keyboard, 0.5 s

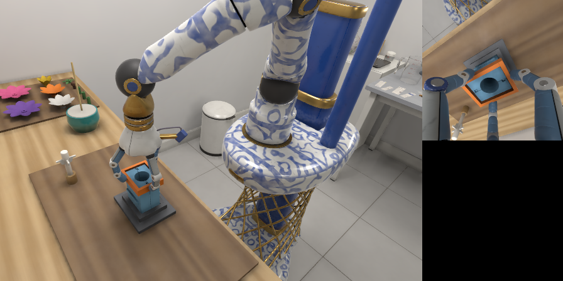R -123 474 488, 0 100 0, -34 0 -94, 73, tips 0 -45 146, 36 21 146, -40 24 146. Base. Camera 602, 5 59 81, 100 -9 0

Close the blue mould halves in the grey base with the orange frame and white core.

> f12 x15
